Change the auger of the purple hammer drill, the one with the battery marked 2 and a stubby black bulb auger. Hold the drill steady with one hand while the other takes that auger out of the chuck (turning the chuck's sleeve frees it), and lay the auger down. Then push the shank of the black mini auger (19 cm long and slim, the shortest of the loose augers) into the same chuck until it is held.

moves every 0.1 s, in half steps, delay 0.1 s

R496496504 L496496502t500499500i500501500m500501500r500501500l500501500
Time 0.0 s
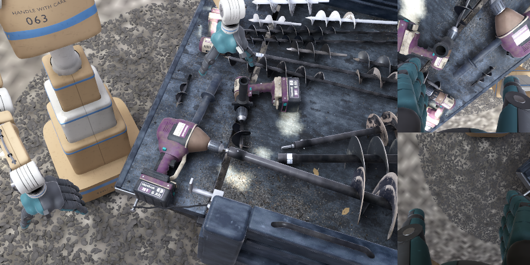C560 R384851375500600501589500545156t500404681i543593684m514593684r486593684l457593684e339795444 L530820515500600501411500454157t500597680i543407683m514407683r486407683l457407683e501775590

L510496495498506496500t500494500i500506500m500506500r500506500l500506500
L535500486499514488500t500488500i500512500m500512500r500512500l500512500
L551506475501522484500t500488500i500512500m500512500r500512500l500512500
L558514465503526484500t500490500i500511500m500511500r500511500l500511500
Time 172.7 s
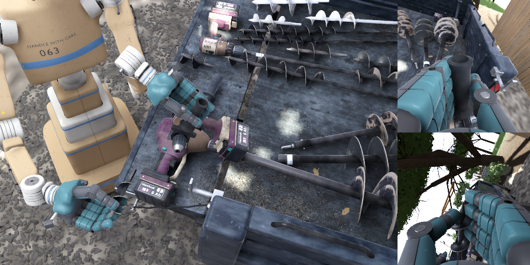C560 R442803359594482472508594467007t500480680i543512684m514512684r486512684l457512683e334838444 L500797439577542452463469413022t500521694i543473697m514473697r486473697l457473697e447843506

L423466474502524496500t500410443
L429466478500522496500t500411444
L443472485500518496500t500410443
L462474492500512494500t500411444
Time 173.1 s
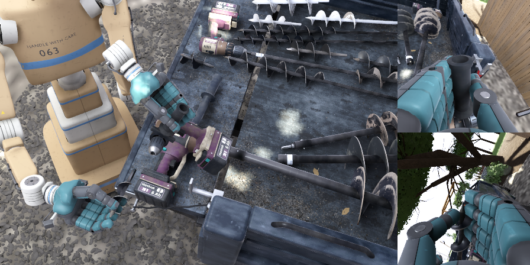C560 R442803359594482472508594467007t500480680i543512684m514512684r486512684l457512683e334838444 L484794432567544440451465420022t500521694i543473697m514473697r486473697l457473697e437841501

L484478499t500410443
Lt500411444
Lt500411443
Lt500411444
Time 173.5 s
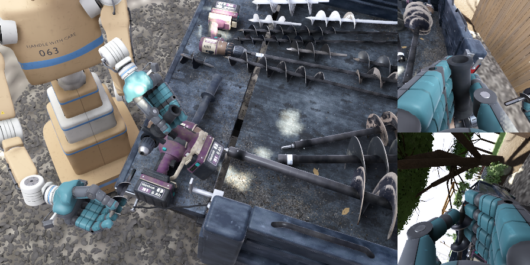C560 R442803359594482472508594467007t500480680i543512684m514512684r486512684l457512683e334838444 L480793431563545436448464423022t500521694i543473697m514473697r486473697l457473697e435840500

Lt500410443
Lt500411444
R498494508 Lt500411443
R503496524500502500500 L497482510t500411444
R508498540500504498500 L501482514t500410443
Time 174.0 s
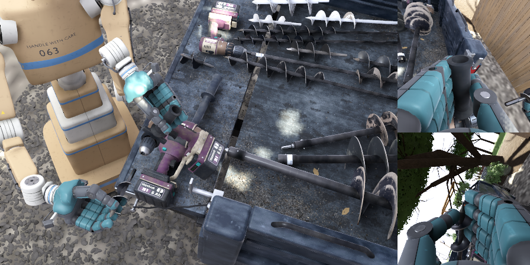C560 R442803359594482471508594467007t500480680i543512684m514512684r486512684l457512683e334838444 L480793431563545436447464423022t500521694i543473697m514473697r486473697l457473697e435840500

R511498551498504498500 L505480518t500411444
R513498551498504498500 L505480518503500490500t500411443
R512496547 L503480516t500411444
R508498540500502498500 L501482514t500410443
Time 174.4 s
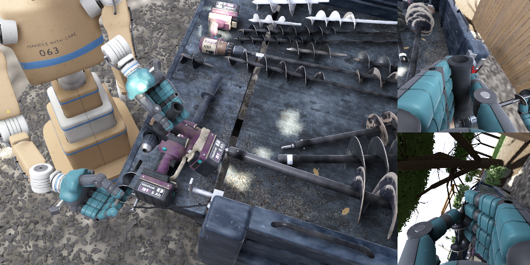C560 R446804370593481468507594465007t500480680i543512684m514512684r486512684l457512683e336847453 L481793434563545436447464423022t500521694i543473697m514473697r486473697l457473697e438841501

R504498530 L499480512t500411444
R503496524500502500500 L499480510t500411443
Lt500411444
Lt500410443
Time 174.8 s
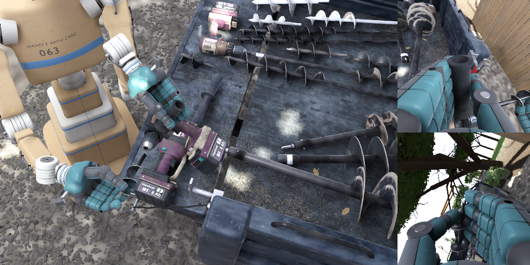C560 R447805375592481467507594465007t500480680i543512684m514512684r486512684l457512683e338850457 L482793435563545436448464423022t500521694i543473697m514473697r486473697l457473697e440841502

Lt500411444
L494480502t500411443
Lt500411444
Lt500410443
Lt500411444
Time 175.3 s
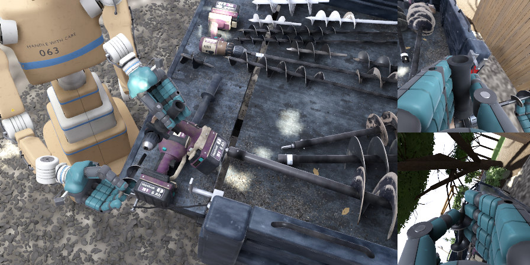C560 R447804375592481467507594465007t500480680i543512683m514512684r486512684l457512683e338850457 L482793435563545436448464423022t500521694i543473697m514473697r486473697l457473697e440841502

R495496512t500517493m500490496r500491496 Lt500411443
R493500520 Lt500411444
R493502522 Lt500410443
R495500520 Lt500411444
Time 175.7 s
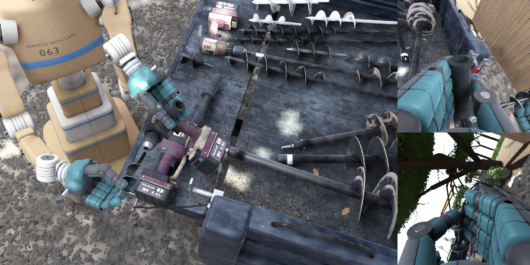C560 R447805377592481467507594465007t500480680i543512683m514512683r486512683l457512683e338851458 L482793435563545436448464423022t500521694i543473697m514473697r486473697l457473697e440841502

R495500516500498500500 Lt500411443
R495498512 Lt500411444
Lt500410443
Lt500411444
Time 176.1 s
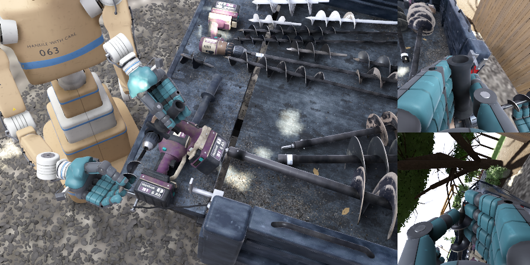C560 R447806379593481468507593465007t500480680i543512683m514512683r486512683l457512683e337853460 L482793435563545436448464423022t500521694i543473697m514473697r486473697l457473697e440841502

Lt500411443
Lt500411444
Lt500410443
R496496508 Lt500411444
R497496512 Lt500411443
R499498514 Lt500411444
R499498514502500498500 Lt500410443
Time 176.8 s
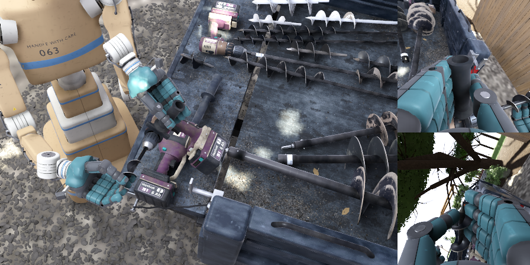C560 R447806380593481468507593465007t500480680i543512683m514512683r486512683l457512683e338853462 L482793435563545436448464423022t500521694i543473697m514473697r486473697l457473697e440841502

R499498514 Lt500411444
R499496514 Lt500411443
R499496516 Lt500411444
R499496518 Lt500411443
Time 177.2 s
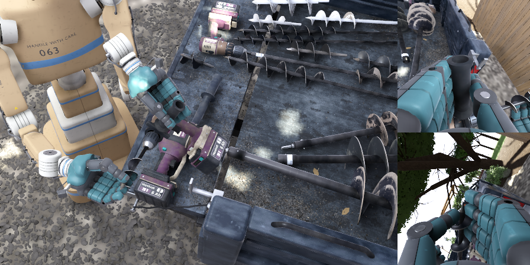C560 R447807382593481467507594466007t500480680i543512683m514512683r486512684l457512683e338855464 L482793436563546437447465423022t500521694i543473697m514473697r486473697l457473697e440841502

R501496516 Lt500411444
Lt500411443
R499496510 Lt500411444
Lt500411443
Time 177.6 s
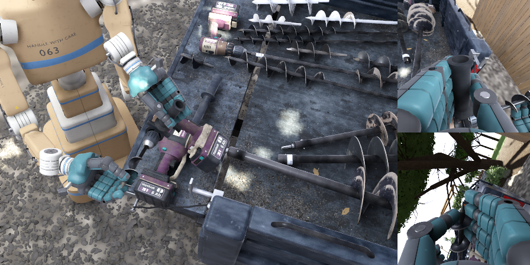C560 R447807383593481467507593465007t500480680i543512683m514512683r486512684l457512683e339855464 L482793436562546437446467423022t500521694i543473697m514473697r486473697l457473697e441841502

Lt500411444
R498494504 Lt500411443
R496492498 Lt500411444
R496490492 Lt500411443
R494490492 Lt500411444
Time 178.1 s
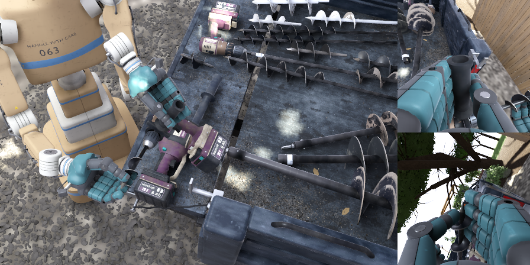C560 R447807382593481468507594465007t500480680i543512683m514512683r486512683l457512683e338855464 L482793436562546437446466423022t500521694i543473697m514473697r486473697l457473697e441841502

R494490494 Lt500410443
Lt500411444
R496494504 Lt500411443
Lt500411444
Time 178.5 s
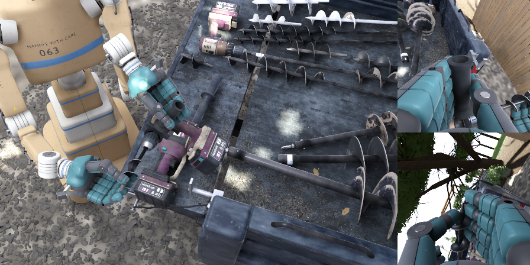C560 R447807380593481468507594466007t500480680i543512683m514512683r486512683l457512683e338854462 L482793435563545436448464423022t500521694i543473697m514473697r486473697l457473697e440841502

Lt500410443
Lt500411444
R498496504 Lt500411443
R498496506 Lt500411444
R497496510 Lt500410443
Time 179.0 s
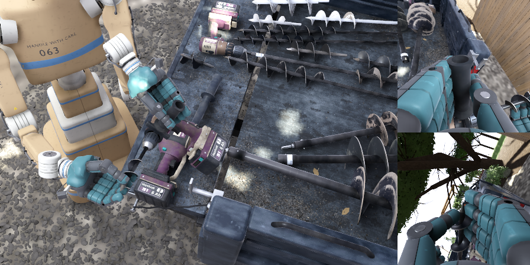C560 R447807381593481468507594466007t500480680i543512683m514512683r486512683l457512683e338854462 L482793435563545436448464423022t500521694i543473697m514473697r486473697l457473697e440841502

R497496510 Lt500411444
R499496512 Lt500411443
R499496514 Lt500411444
R499496514 Lt500411443
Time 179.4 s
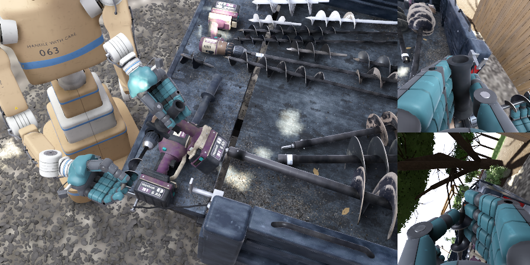C560 R448807382593481467507594466007t500480680i543512683m514512683r486512683l457512683e339855464 L482793436563546437447465423022t500521694i543473697m514473697r486473697l457473697e440841502

R499496512 Lt500411444
Lt500411443
R499494510 Lt500411444
Lt500411443
Lt500411444
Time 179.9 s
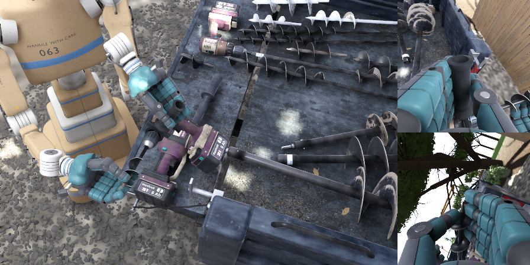C560 R448808383593481467507594465007t500480680i543512683m514512683r486512683l457512683e339855464 L482794436562546437446467423022t500521694i543473697m514473697r486473697l457473697e440841502

R499494510502500504500 Lt500411443
R497492510505502510500 Lt500411444
R497490510507506516500 Lt500411443
R497490510509508522500 Lt500411444
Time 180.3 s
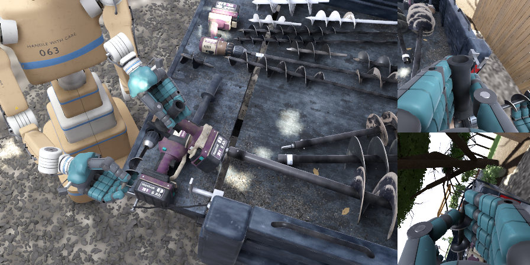C560 R448808383593487466501594467007t500480680i543512683m514512683r486512683l457512683e339854464 L482794436562546437446467423022t500521694i543473697m514473697r486473697l457473697e441841502

R498490508511506525500 Lt500411443
R498490508511506525500 Lt500411444
R498490508509508522500 Lt500411443
R498490508509508520500 Lt500411444
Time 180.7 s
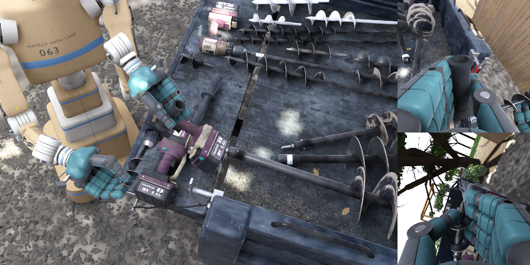C560 R447807383591508460480594474007t500480680i543512683m514512683r486512683l457512683e342850460 L482793436562546437446467423022t500521694i543473697m514473697r486473697l457473697e441841502

R498490508509506520500 Lt500411443
R498490508509506520500 Lt500411444
R500490508507506518500 Lt500411443
R500492508505504514500 Lt500411444
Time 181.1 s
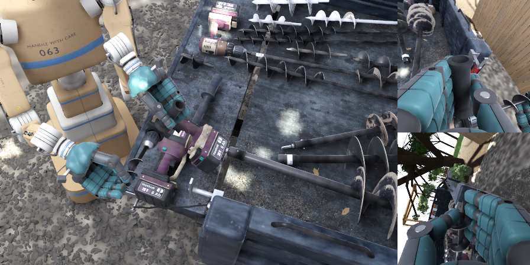C560 R447807383587524457464591480007t500480680i543512683m514512683r486512683l457512683e347845457 L482793436562546437446466423022t500521694i543473697m514473697r486473697l457473697e440841502

R500492508505502510500 Lt500411443
Lt500411444
Lt500411443
Lt500411444
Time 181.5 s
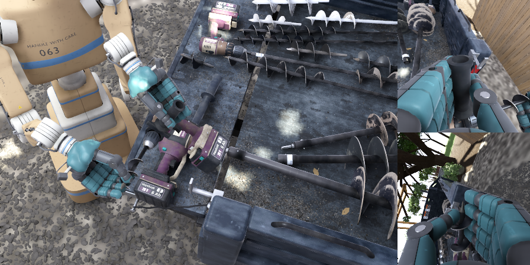C560 R447806383585529456460590482007t500480680i543512683m514512683r486512683l457512683e348843455 L482793436562546437446466423022t500521694i543473697m514473697r486473697l457473697e440841502

Lt500411443
R498494504 Lt500411444
R498492498 Lt500411443
R498490494 Lt500411444
R498488494 Lt500411443
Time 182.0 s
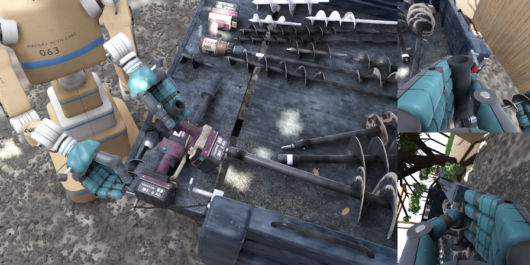C560 R448806382585530457460590482007t500480680i543512683m514512683r486512683l457512683e348842454 L482793435563545437447465423022t500521694i543473697m514473697r486473697l457473697e440841502

R496490496 Lt500411444
Lt500410443
Lt500411444
Lt500411443
Lt500411444
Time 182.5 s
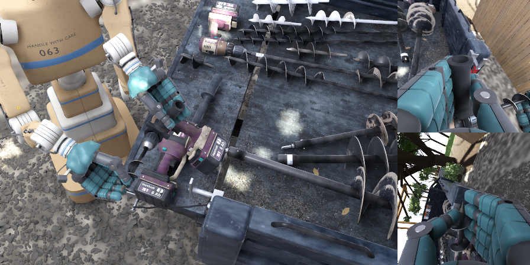C560 R448805381585529457460590482007t500480680i543512683m514512683r486512683l457512683e348842454 L482793435563545436448464423022t500521694i543473697m514473697r486473697l457473697e440841502

Lt500410443
R496496504 Lt500411444
R496496506 Lt500411443
R496496508 Lt500411444
R497496510 Lt500410443
R499498512 Lt500411444
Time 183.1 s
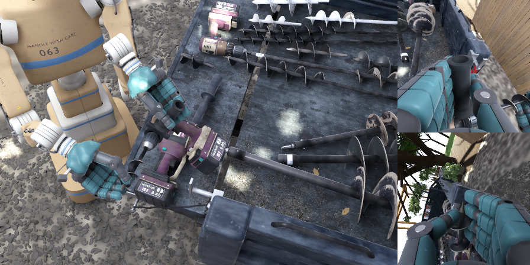C560 R448806382585529457460590482007t500480680i543512683m514512683r486512683l457512683e348842454 L482793435563545436448464423022t500521694i543473697m514473697r486473697l457473697e440841502

R499498514 Lt500411443
R499496514 Lt500411444
R499496510 Lt500410443
R498496506 Lt500411444
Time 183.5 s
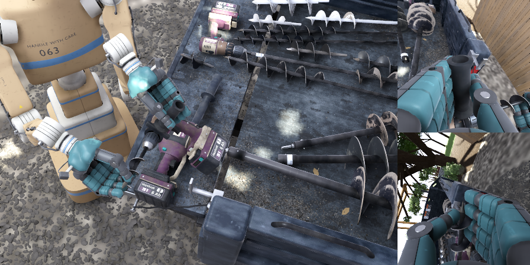C560 R449806384585529456460590482007t500480680i543512683m514512683r486512683l457512683e349843456 L482793435563545436448464423022t500521694i543473697m514473697r486473697l457473697e440841502

Lt500411443
Lt500411444
Lt500410443
R496496506 Lt500411444
R497498512 Lt500411443
R501498516 Lt500411444
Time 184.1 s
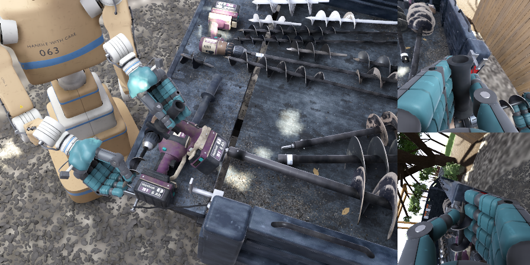C560 R449806385585529457460590482007t500480680i543512683m514512683r486512683l457512683e349844456 L482793435563545436448464423022t500521694i543473697m514473697r486473697l457473697e439841502

R501498518 Lt500410443
R501498516 Lt500411444
R499500516 Lt500411443
R499498516 Lt500411444
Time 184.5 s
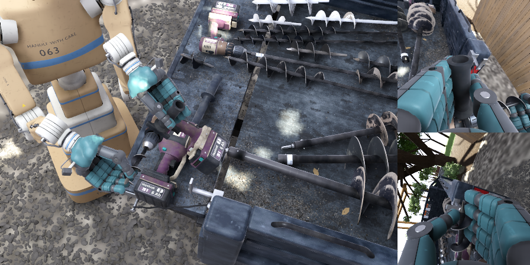C560 R450807388585529457460590482007t500480680i543512683m514512683r486512683l457512683e352845460 L482793435563545436448464423022t500521694i543473697m514473697r486473697l457473697e440841502

R501498516 Lt500410443
R501498516 Lt500411444
R503498518 Lt500411443
R501496516 Lt500411444
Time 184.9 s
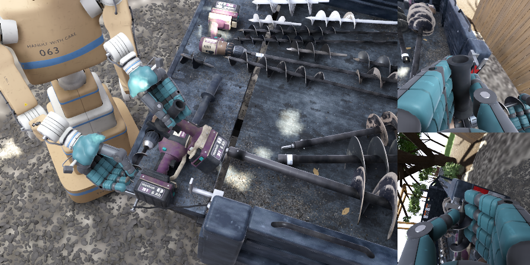C560 R450808390585530456460590483006t500480680i543512683m514512683r486512683l457512683e353846462 L483793436563545437447465423022t500521694i543473697m514473697r486473697l457473697e440841502

Lt500411443
Lt500411444
Lt500411443
Lt500411444
R500490506 Lt500411443
R498488500 Lt500411444
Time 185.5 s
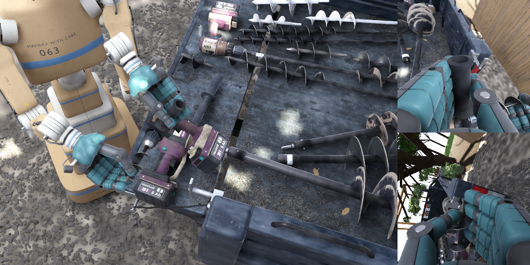C560 R450809390585530456460590483006t500480680i543512683m514512683r486512683l457512683e353846462 L483793436562546437447466423022t500521694i543473697m514473697r486473697l457473697e441841502

R494488494 Lt500411443
R493488490 Lt500411444
R493488490 Lt500410443
R491490489 Lt500411444
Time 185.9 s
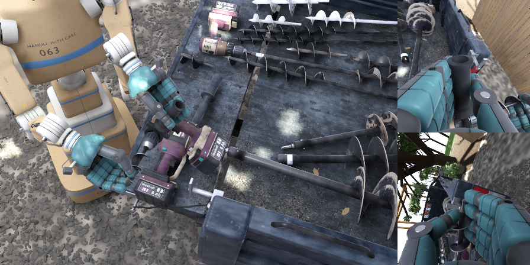C560 R450807388585529457460590483007t500480680i543512683m514512683r486512683l457512683e351845459 L482793435562545436447464423022t500521694i543473697m514473697r486473697l457473697e440841502

R494492496 Lt500411443
Lt500411444
Lt500410443
Lt500411444
